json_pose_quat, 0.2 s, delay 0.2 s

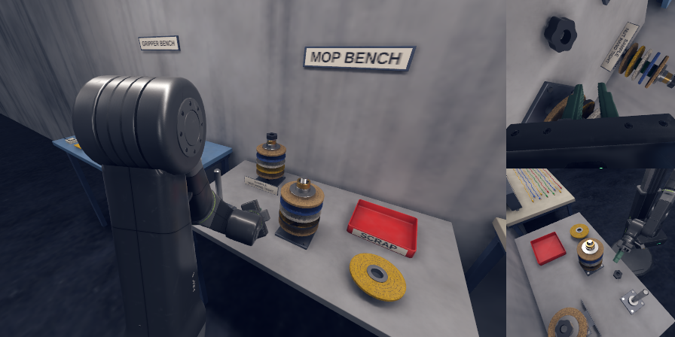R 354 -406 118, 55 -64 -54, 66 -7 75, 21. Camera -96 -54 633, 71 -51 -50, -58 -81 0
{"arm": {"position": [0.354, -0.406, 0.118], "rotation": [0.474, 0.729, 0.490, 0.057], "gripper": 0.021}}

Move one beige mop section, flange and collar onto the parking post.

{"arm": {"position": [0.316, -0.423, 0.161], "rotation": [0.628, 0.735, 0.249, 0.060]}}
